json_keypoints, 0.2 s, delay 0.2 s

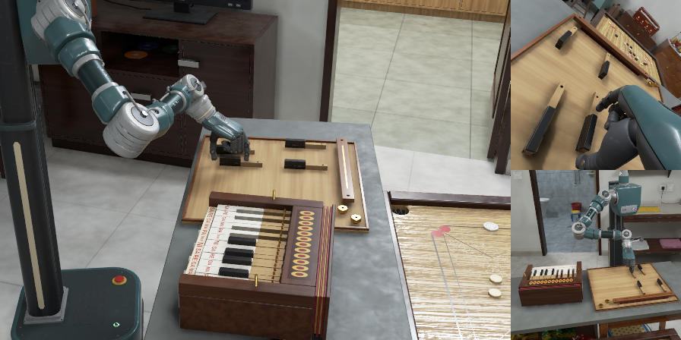R 475 -136 36, 6 -1 -100, 97 -24 6, 50, tips 15 3 124, 15 91 125, 6 43 74, -10 40 66, -21 39 60. Base. Camera 310 -1855 960, 12 86 -49, 99 -12 2
{"arm": {"points": [467.8, -134.1, 156.2, 441.3, -127.5, 34.3, 508.6, -144.3, 38.6], "thumb": [14.9, 2.6, 124.5], "index": [15.2, 91.0, 125.3], "middle": [5.9, 43.3, 74.4], "ring": [-9.8, 40.0, 66.0], "little": [-21.4, 39.0, 59.6]}, "base": [0.0, 0.0, 0.000]}

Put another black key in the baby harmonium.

{"arm": {"points": [467.8, -134.2, 156.2, 455.5, -131.1, 35.2, 494.4, -140.9, 37.7], "thumb": [17.2, 18.9, 124.7], "index": [22.0, 76.5, 125.2], "middle": [6.0, 43.7, 73.9], "little": [-21.2, 39.0, 59.7]}}
